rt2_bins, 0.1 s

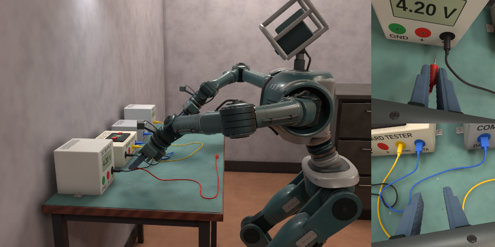R 517 -197 905, 69 16 -71, 21 -98 -1, 30. L 598 224 854, 70 -8 -71, -10 -100 1, 11. Base. Camera 286 1344 1280, 12 -96 -24, -99 -12 -1

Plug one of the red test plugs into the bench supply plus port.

0 128 128 128 128 128 128 186 137 131 123 128 128 132 255 128 128 128
